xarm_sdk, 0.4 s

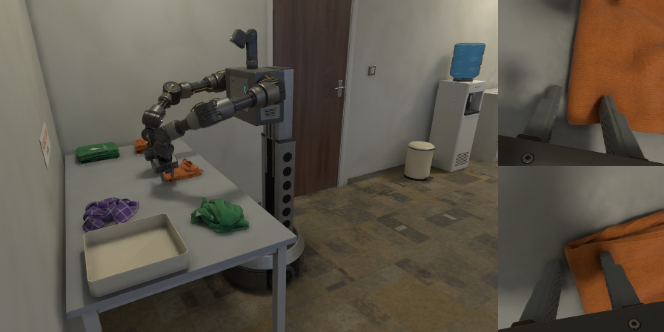R 589 -73 805, -12 -1 -99, -99 0 12, 40. L 582 58 808, -11 -47 -88, -99 2 12, 41. Base. Camera 933 1635 1454, -43 -83 -36, -88 47 -2
right.set_servo_cartesian([588.8, -73.2, 805.0, 173.0, -0.4, -89.9])
right.set_gripper_position(311)
left.set_servo_cartesian([581.7, 57.7, 807.6, 172.2, -27.8, -87.5])
left.set_gripper_position(313)
base.move(0.0, 0.0, 0.0)

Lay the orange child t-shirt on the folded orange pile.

right.set_servo_cartesian([589.0, -73.0, 800.1, 173.0, -0.4, -89.9])
left.set_servo_cartesian([581.4, 55.7, 803.0, 172.2, -27.8, -87.5])
base.move(0.1, 0.0, 0.0)
